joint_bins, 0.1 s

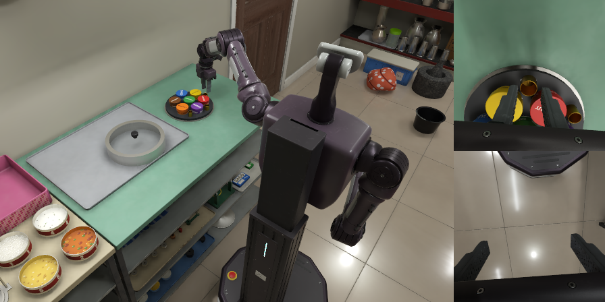R joints -10 -5 -16 118 -22 -111 35, 364 -89 731, 0 0 -100, 0 100 0, 110. L joints -41 131 -36 62 -8 57 -79, 380 725 875, 0 0 -100, -26 -97 0, 31. Torso joints 633. Base. Camera -813 -277 1851, 60 43 -67, 61 -80 3

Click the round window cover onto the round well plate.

128 128 128 128 128 128 128 255 144 132 116 138 124 129 129 107 128 128 128 128
